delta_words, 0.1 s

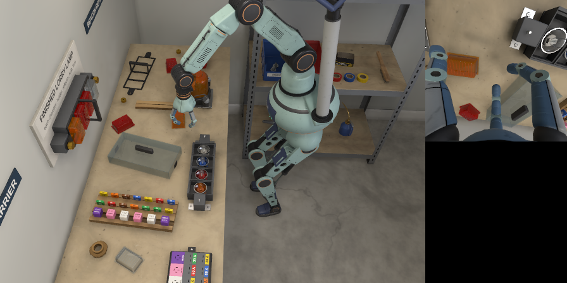R -115 1222 1177, 0 100 0, -29 1 -96, 89, tips 0 -96 140, 27 15 147, -26 15 147. Base. Camera 1323, 0 76 65, 100 0 0

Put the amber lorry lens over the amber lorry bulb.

R left 19 down 4 away 28 ccw 15 open 1t500499500i500499499m500500500 B500500500
